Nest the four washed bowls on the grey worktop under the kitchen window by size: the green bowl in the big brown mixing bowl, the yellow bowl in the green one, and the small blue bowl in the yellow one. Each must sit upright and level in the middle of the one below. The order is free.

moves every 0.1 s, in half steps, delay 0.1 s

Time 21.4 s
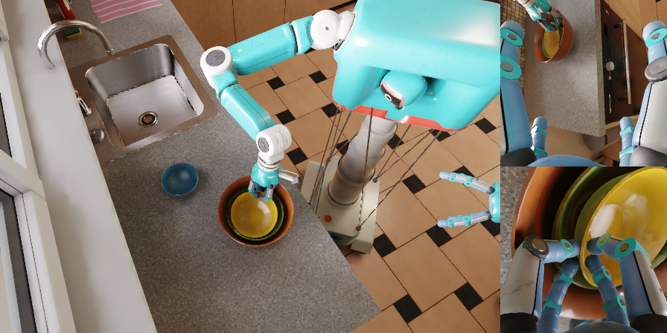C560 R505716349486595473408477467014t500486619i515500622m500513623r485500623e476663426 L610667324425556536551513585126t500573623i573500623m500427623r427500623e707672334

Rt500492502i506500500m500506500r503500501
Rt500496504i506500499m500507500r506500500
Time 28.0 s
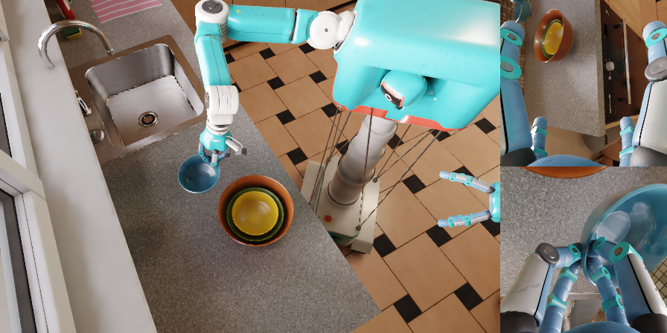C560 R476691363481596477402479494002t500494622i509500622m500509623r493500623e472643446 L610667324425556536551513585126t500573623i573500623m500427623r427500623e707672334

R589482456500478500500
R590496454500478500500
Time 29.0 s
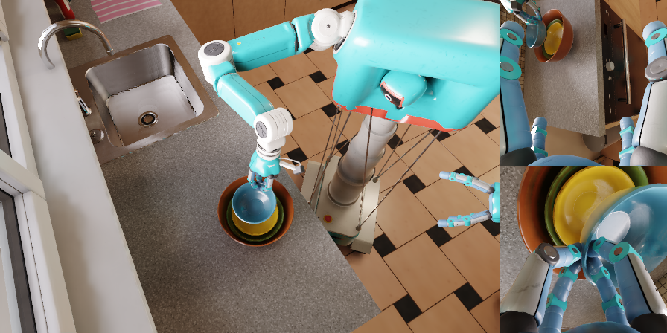C560 R505697348488596474408480468002t500494622i509500622m500509623r493500623e475656424 L610667324425556536551513585126t500573623i573500623m500427623r427500623e707672334

R499514502501500498500
R499536502503500497500
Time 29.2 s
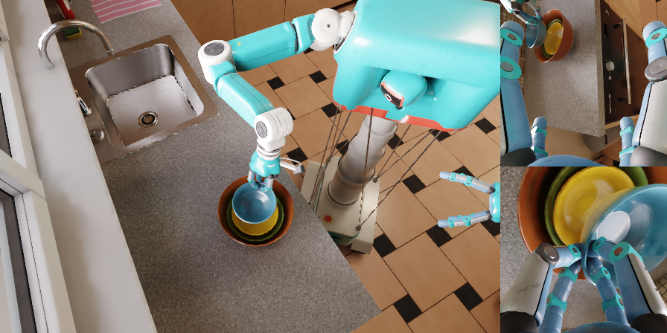C560 R505698348489596474407480468002t500494622i509500622m500509623r493500623e475656424 L610667324425556536551513585126t500573623i573500623m500427623r427500623e707672334

R501556503507500499500
R501564503507500499500
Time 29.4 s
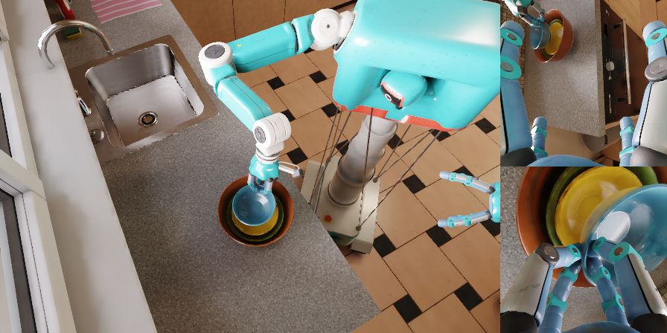C560 R505707348490597478407483467002t500494622i509500622m500509623r493500623e476659423 L610667324425556536551513585126t500573623i573500623m500427623r427500623e707672334

R501558503505500498500
R500542504503500499500
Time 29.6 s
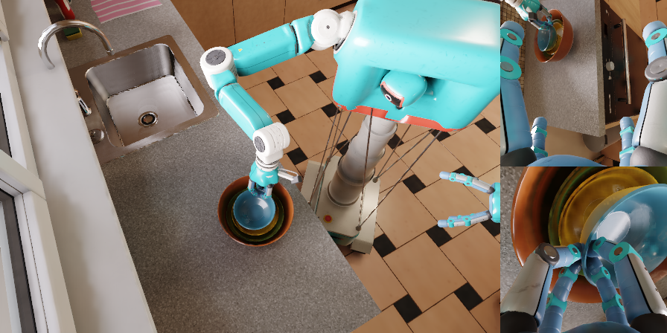C560 R505712348490597480407484467002t500494622i509500622m500509623r493500623e477662423 L610667324425556536551513585126t500573623i573500623m500427623r427500623e707672334

R501528503
R501518503500500500500
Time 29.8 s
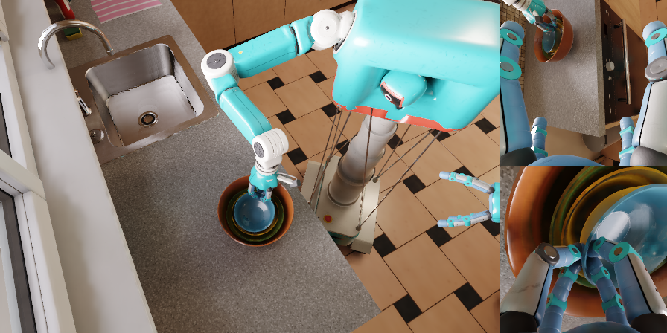C560 R505716348490598480407484467002t500494622i509500622m500509623r493500623e477664423 L610667324425556536551513585126t500573623i573500623m500427623r427500623e707672334

R501508503
hold
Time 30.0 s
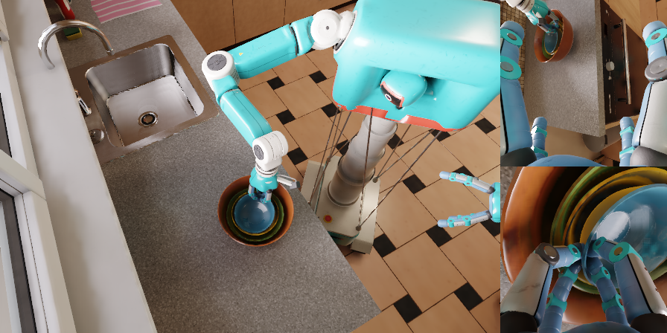C560 R505717348491598480407484467002t500494622i509500622m500509623r493500623e477665423 L610667324425556536551513585126t500573623i573500623m500427623r427500623e707672334

hold
hold
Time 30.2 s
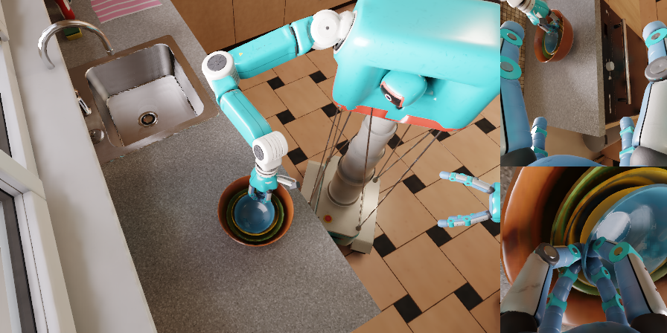C560 R505717348491598480407484466002t500494622i509500622m500509623r493500623e477665423 L610667324425556536551513585126t500573623i573500623m500427623r427500623e707672334

Rt500495498i503500499m500501498r499500498
Rt500492499i506500500m500506500r494500500
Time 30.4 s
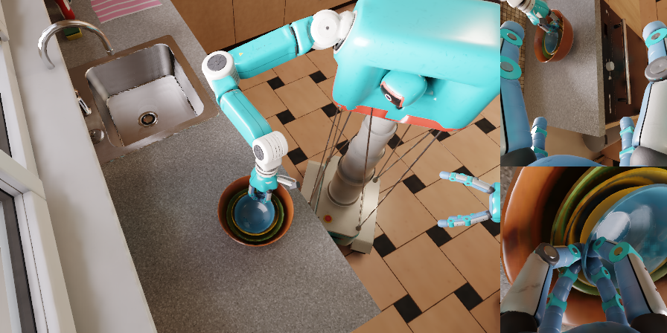C560 R505717348491598480407484466003t500493622i509500623m500510623r493500623e477665423 L610667324425556536551513585126t500573623i573500623m500427623r427500623e707672334

Rt500492499
Rt500491499i506500500m500506500r494500500
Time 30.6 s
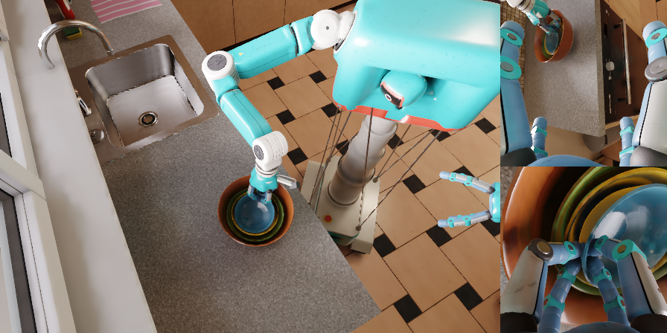C560 R505717348491598480407484467012t500488621i513500622m500513623r489500622e477665423 L610667324425556536551513585126t500573623i573500623m500427623r427500623e707672334

Rt500490500i506500500m500506500r494500500
Rt500491501i506500499m500506499r494500500
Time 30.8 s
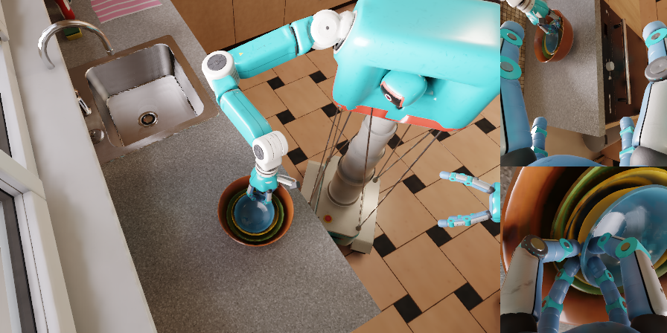C560 R505717348491598480407484467018t500484619i516500622m500516622r487500622e477665423 L610667324425556536551513585126t500573623i573500623m500427623r427500623e707672334

R501498503t500495503i506500499m500507500r494500501
Rt500501505i507500500m500508501r496500502
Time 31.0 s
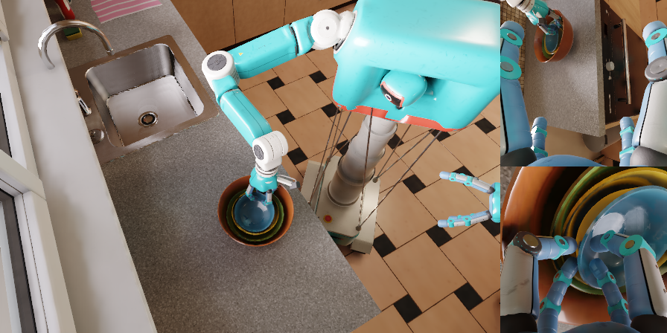C560 R505717348491598480407484467025t500481620i519500621m500519622r484500622e477665423 L610667324425556536551513585126t500573623i573500623m500427623r427500623e707672334

Rt500506503i508500500m500509501r499500502
Rt500507502i509500501m500507501r505500500
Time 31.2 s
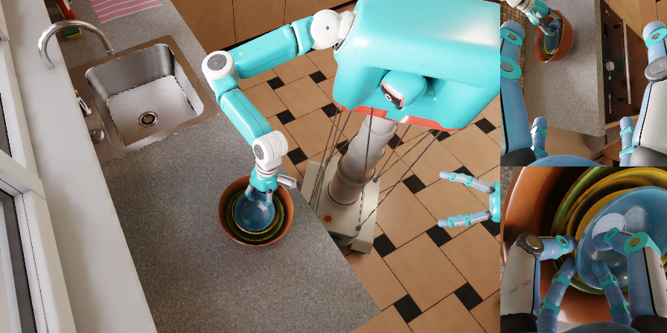C560 R505717348491598480407484467027t500483623i523500622m500524623r483500623e477665423 L610667324425556536551513585126t500573623i573500623m500427623r427500623e707672334

Rt500509500r506500500
Rt500509498r506500500
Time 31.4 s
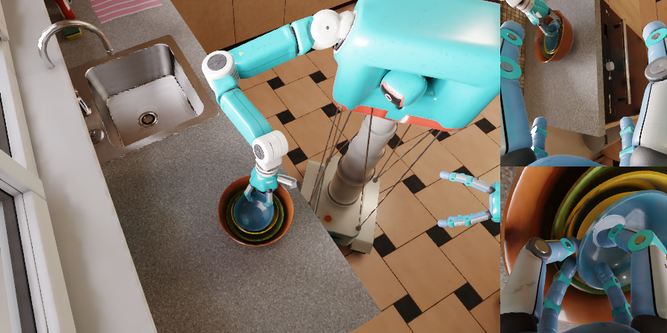C560 R505717348491598480407484466026t500488624i528500622m500528623r487500623e477665423 L610667324425556536551513585126t500573623i573500623m500427623r427500623e707672334

Rt500504498
R497488501t500499500i499500500m500499500r499500500
